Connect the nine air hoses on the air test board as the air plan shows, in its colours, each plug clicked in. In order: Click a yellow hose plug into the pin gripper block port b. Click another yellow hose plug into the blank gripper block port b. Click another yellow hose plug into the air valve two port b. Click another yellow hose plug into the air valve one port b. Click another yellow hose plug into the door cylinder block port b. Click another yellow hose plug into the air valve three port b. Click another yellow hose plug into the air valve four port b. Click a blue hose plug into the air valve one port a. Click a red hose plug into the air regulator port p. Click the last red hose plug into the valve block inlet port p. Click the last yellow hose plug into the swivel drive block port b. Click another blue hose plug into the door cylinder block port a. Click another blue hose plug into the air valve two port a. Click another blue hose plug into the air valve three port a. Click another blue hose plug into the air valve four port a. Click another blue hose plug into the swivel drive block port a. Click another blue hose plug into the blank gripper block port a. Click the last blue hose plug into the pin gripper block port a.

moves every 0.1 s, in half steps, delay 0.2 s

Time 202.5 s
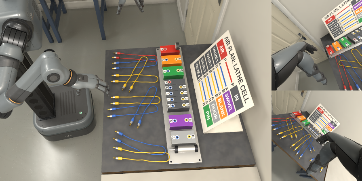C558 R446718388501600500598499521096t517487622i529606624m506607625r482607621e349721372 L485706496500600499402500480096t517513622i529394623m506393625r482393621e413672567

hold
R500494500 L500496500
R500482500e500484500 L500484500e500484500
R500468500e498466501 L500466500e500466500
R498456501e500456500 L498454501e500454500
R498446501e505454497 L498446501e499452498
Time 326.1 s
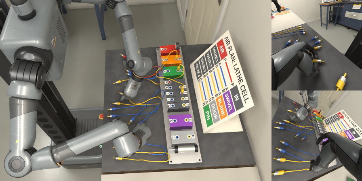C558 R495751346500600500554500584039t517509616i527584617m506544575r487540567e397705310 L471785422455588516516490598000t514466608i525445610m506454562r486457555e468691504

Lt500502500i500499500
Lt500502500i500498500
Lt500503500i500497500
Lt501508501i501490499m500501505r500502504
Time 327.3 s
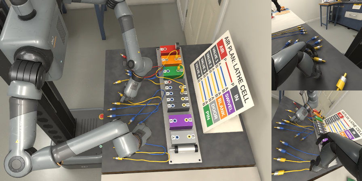C558 R495751346500600500554500584039t517509616i527584617m506544575r487540567e397705310 L471785422455588516516490598015t517476608i526433609m506456574r487459565e468691504

hold
L500496500
L500494500500506498500
L502492500500514498500
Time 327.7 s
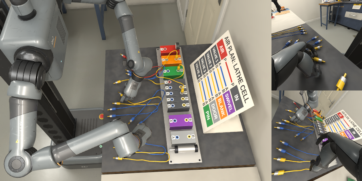C558 R495751346500600500554500584039t517509616i527584617m506544575r487540567e397705310 L471785422455588516516490598014t517475608i526433609m506457575r487459566e469691504

L504494498500522500500
L504494498502528500500
L504496496502530500500
L504496496500530500500
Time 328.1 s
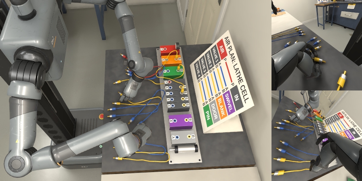C558 R495751346500600500554500584039t517509616i527584617m506544575r487540567e397705310 L472784422458588521528490596014t517475608i526433609m506456575r487459566e469692500

L502498498500528500500
L504498498500524500500e505498468
L504500498500520500500
L502500500502514500500
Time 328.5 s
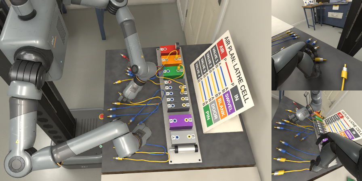C558 R495751346500600500554500584039t517509616i527584617m506544575r487540567e397705310 L473783422464588530548490587014t517475608i526433609m506456575r487459566e470693493

L500500500
hold
hold
hold
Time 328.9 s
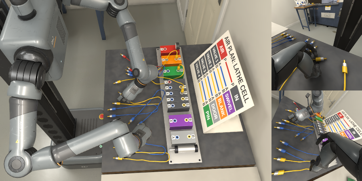C558 R495751346500600500554500584039t517509616i527584617m506544575r487540567e397705310 L473783421467588533555489583014t517475608i526433609m506456575r487459566e471693490

hold
hold
L496502498502506502500
L492502496504512504500
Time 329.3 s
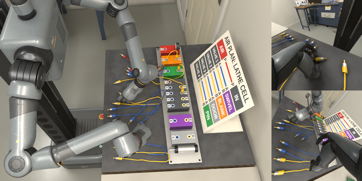C558 R495751346500600500554500584039t517509616i527584617m506544575r487540567e397705310 L473783421467588533555489583014t517475608i526433609m506456575r487459566e471693490

L490504494506516506500
L490504494506518506500
L490504494506518504500
L494502496504514504500
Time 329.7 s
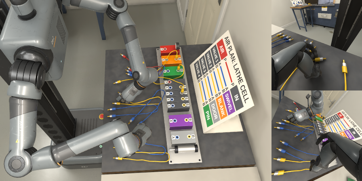C558 R495751346500600500554500584039t517509616i527584617m506544575r487540567e397705310 L472784421467586539562489577014t517475608i526433609m506456575r487459566e470694484

L496500498
L498500500
hold
Lr500501500
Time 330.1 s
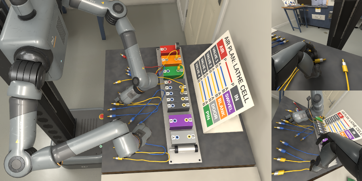C558 R495751346500600500554500584039t517509616i527584617m506544575r487540567e397705310 L470784420468584544569489572014t517475608i526433609m506456575r487459566e470695481

hold
L500502500
L500506500
L500508502502502500500r500500501
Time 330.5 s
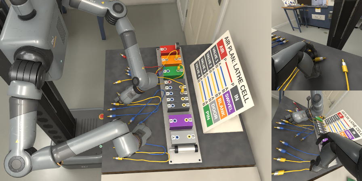C558 R495751346500600500554500584039t517509616i527584617m506544575r487540567e397705310 L470784420468584544569488572014t517475608i526433609m506456575r487460567e470695481

L500510502
L500498500500500500500
Lr500499500
hold
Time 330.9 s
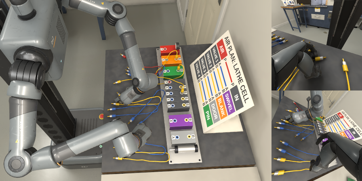C558 R495751346500600500554500584039t517509616i527584617m506544575r487540567e397705310 L471785420469584544569488571014t517475608i526433609m506456575r487461567e469696480

hold
hold
hold
hold
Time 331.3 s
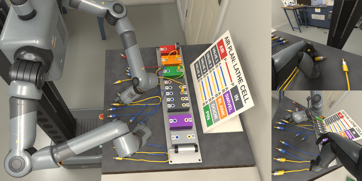C558 R495751346500600500554500584039t517509616i527584617m506544575r487540567e397705310 L471784420469584544569488572014t517475608i526433609m506456575r487460567e469696480

hold
hold
L496500502496506496500
L492498500492512494500
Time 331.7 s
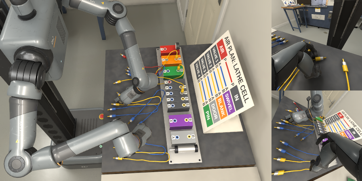C558 R495751346500600500554500584039t517509616i527584617m506544575r487540567e397705310 L471784420469584544569488572014t517475608i526433609m506456575r487460567e469696480

L490498500490514492500
L492500500490514494500
L494500500494508496500
hold
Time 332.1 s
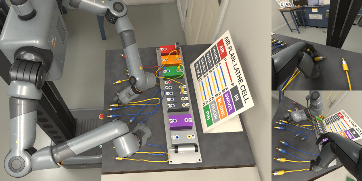C558 R495751346500600500554500584039t517509616i527584617m506544575r487540567e397705310 L469784420476588541574490566014t517475608i526433609m506456575r487460567e470695483

hold
hold
hold
L500504500
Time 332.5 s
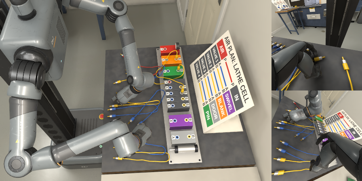C558 R495751346500600500554500584039t517509616i527584617m506544575r487540567e397705310 L469784420478589540575490565014t517475608i526433609m506456575r487460567e470695483

L502508500
L502510500
L500510500498500500500
L500510500
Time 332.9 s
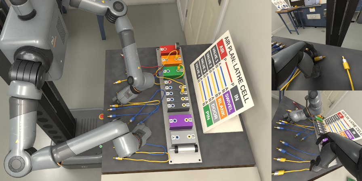C558 R495751346500600500554500584039t517509616i527584617m506544575r487540567e397705310 L469786420478589540575490565014t517475608i526433609m506456575r487460567e470695483

L500498502
L500498502502500500500t500499500
L500500500
hold
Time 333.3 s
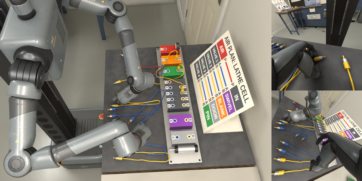C558 R495751346500600500554500584039t517509616i527584617m506544575r487540567e397705310 L469786420478589539575490565014t517475608i526433609m506456575r487460567e470696483

hold
hold
hold
hold
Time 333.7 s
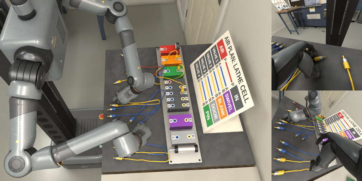C558 R495751346500600500554500584039t517509616i527584617m506544575r487540567e397705310 L469786420478589539575490565013t517474608i526433609m506456575r487460567e470696483

hold
Lr500501499
hold
hold
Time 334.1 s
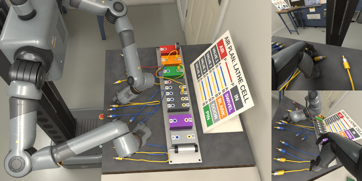C558 R495751346500600500554500584039t517509616i527584617m506544575r487540567e397705310 L469786420478589539575490565013t517474608i526433609m506456575r487460567e470696483

hold
hold
Lr500499501
hold
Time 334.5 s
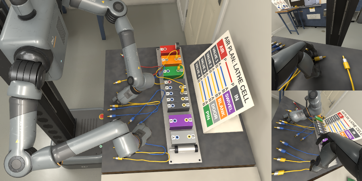C558 R495751346500600500554500584039t517509616i527584617m506544575r487540567e397705310 L469786420478589539575490565013t518474608i526433609m506456575r487460566e470696483

hold
hold
hold
hold
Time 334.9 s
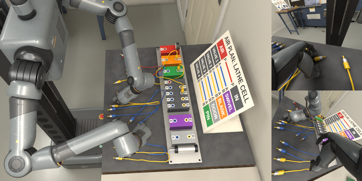C558 R495751346500600500554500584039t517509616i527584617m506544575r487540567e397705310 L469786420478589539575490565013t518474608i526433609m506456575r487460567e470696483

hold
hold
hold
L500498500t500495500i500505500
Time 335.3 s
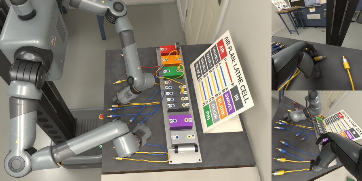C558 R495751346500600500554500584039t517509616i527584617m506544575r487540567e397705310 L469786420478589539575490565013t518474608i526433609m506456575r487460567e470696483

hold
L500498498i500505500
Li500505500
Li500505500
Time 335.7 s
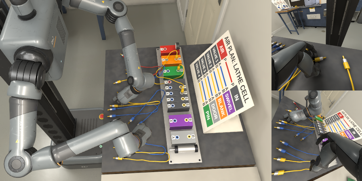C558 R495751346500600500554500584039t517509616i527584617m506544575r487540567e397705310 L469785420478589539575490565006t518470608i525438609m506456575r487460567e470695483

Lt500499500i500505500
Lt500498500i500505500
Lt500497500i500501500
Lt500496498i500504497r500500499
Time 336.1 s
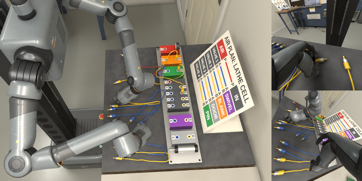C558 R495751346500600500554500584039t517509616i527584617m506544575r487540567e397705310 L469785420478589539575490565002t518469608i525443609m506456575r487460567e470695483

Lt501488494i499511493m500500497r500500497
Lt503482490i499518488
Lt503481490m500500497r500500497
Lt503485493i499515491m500500497r500500497
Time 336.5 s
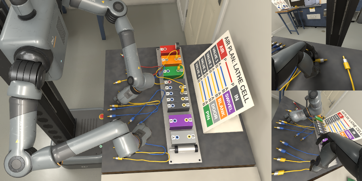C558 R495751346500600500554500584039t517509616i527584617m506544575r487540567e397705310 L469785420478589539575490565001t517467607i525444609m506456573r487459565e470695483

Lt502489495i499511494m500500497r500500497
Lm500500497r500500497
Li499512493m500500497r500500497
hold
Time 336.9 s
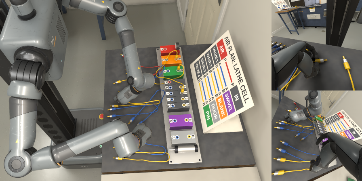C558 R495751346500600500554500584039t517509616i527584617m506544575r487540567e397705310 L469785420478589539575490565001t516467608i525444609m506456569r487459561e470695483

Lm500500497r500499497
L502494502498500500500
L504476502m500500497
L508458502496498496500m500499498r500499499
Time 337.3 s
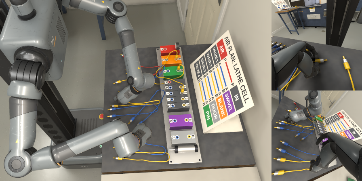C558 R495751346500600500554500584039t517509616i527584617m506544575r487540567e397705310 L469785420478589539575490565001t516467608i525444609m506456566r487459558e470695483

L516448501490494488500
L524446503483488481500e512452560
L532446507479486479500
L542446509477486477500m500500499
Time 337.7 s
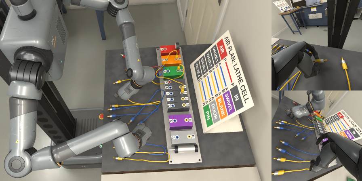C558 R495751346500600500554500584039t517509616i527584617m506544575r487540567e397705310 L473775420484594531571489569001t516467608i525444610m506455564r486458557e472688492

L546450506477486477500
L548456506477486477500
L550460508477486477500
L552466508477486475500e486478549
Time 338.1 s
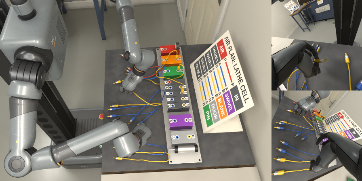C558 R495751346500600500554500584039t517509616i527584617m506544575r487540567e397705310 L483764421499599514562490578001t516467608i525444610m506455563r486458557e471680507

L552470508479486475500e484478547
L552470508479486477500e483486541
L552472510477486477500e479492543
L552476510477486477500
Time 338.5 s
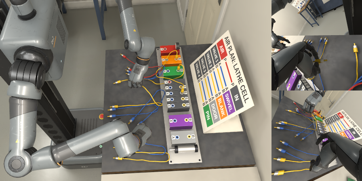C558 R495751346500600500554500584039t517509616i527584617m506544575r487540567e397705310 L495757422516599499551493586001t516467608i525444610m506455563r486458557e467676517

L552480510477486475500
L550480510477486475500t503488494
L550480510477486475500t503485493i499514491
L550482508477486475500t504483491i499516489
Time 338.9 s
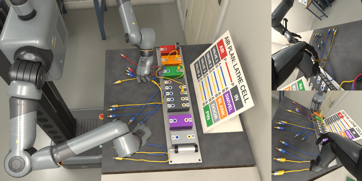C558 R495751346500600500554500584039t517509616i527584617m506544575r487540567e397705310 L507752423535592485541500591001t516467608i525444610m506455563r486458557e463676525

L550484508479486477500t504481490i499518487
L550484510479486477500t504479488i498520485
L550486510477486475500t505477486i498522483
L548490508477486475500
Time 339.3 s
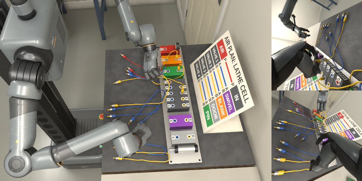C558 R495751346500600500554500584039t517509616i527584617m506544575r487540567e397705310 L519748425553581475531508595001t516467608i525444610m506455563r486458557e458679530

L548490508477486475500
L548492506477486475500
L550494506477486473500
L550498504477486473500
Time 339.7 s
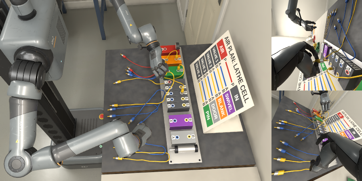C558 R495751346500600500554500584039t517509616i527584617m506544575r487540567e397705310 L531745426569566469524520595000t515466608i525445609m506455563r486458557e452693531

L550504504477484475500
L550514502481486479500
L552530498485490482500
L550542494492494488500
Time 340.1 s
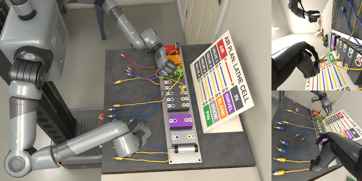C558 R495751346500600500554500584039t517509616i527584617m506544575r487540567e397705310 L542745427582547468519531593000t515466608i525445610m506455563r486458557e446710526

L534550493
L518548495
L506536500t506478487i498521484r500499499
L502520500t506482490i499517487m500499499
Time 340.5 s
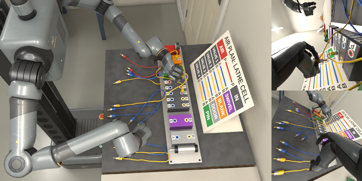C558 R495751346500600500554500584039t517509616i527584617m506544575r487540567e397705310 L550755426585542468518534592000t515466608i525445610m506455563r486458557e450712518

L500508500t505486493i499514491r500499498
Lt504489495i499511493r500500499
hold
Lm500500501r500500501
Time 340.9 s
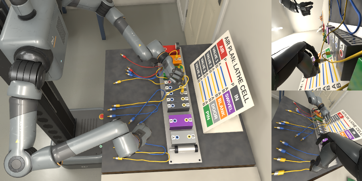C558 R495751346500600500554500584039t517509616i527584617m506544575r487540567e397705310 L550757426585542468518534593001t516466608i525444610m506454562r486457555e450713516

L498502500
L494506494
L492510490498498500500
L492512490
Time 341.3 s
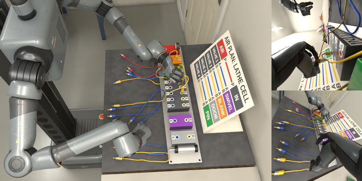C558 R495751346500600500554500584039t517509616i527584617m506544575r487540567e397705310 L550758425585542469518533593001t516467608i525445610m506454563r486457556e450713516

L494516492
L496518498
L498518500
L500514500
